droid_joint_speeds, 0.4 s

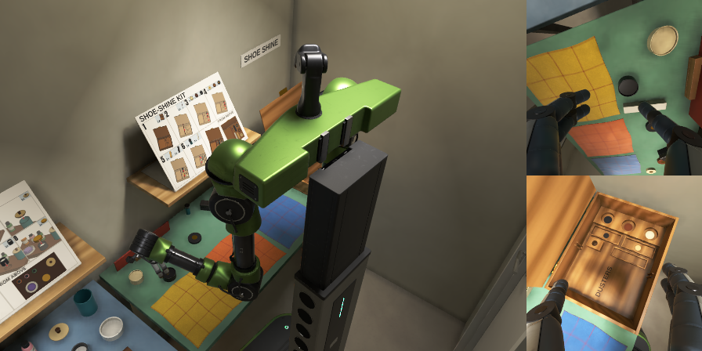R joints 64 -4 128 -135 99 -93, 341 -558 1063, 29 -41 -87, -82 -58 0, 126, tips 0 -75 146, 12 74 147, -12 74 147. L joints 33 -9 123 35 -91 144, 397 330 980, -5 -18 -98, 97 -26 0, 67, tips 0 43 146, 12 -41 147, -12 -41 147. Torso joints 728. Base. Camera -532 749 2240, 52 -54 -66, -72 -70 0

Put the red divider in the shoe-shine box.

[0.00, 0.00, 0.00, 0.00, 0.00, 0.00, 0.00, 0.000, 0.000, 0.000, 0.000, 0.000, 0.000, 0.000, 0.000, 0.000, -0.09, 0.18, -0.30, 0.07, 0.13, 0.23, 0.65, 0.000, -0.027, -0.005, 0.000, 0.020, -0.004, 0.000, 0.020, -0.004, 0.000, 0.000, 0.000, 0.000]
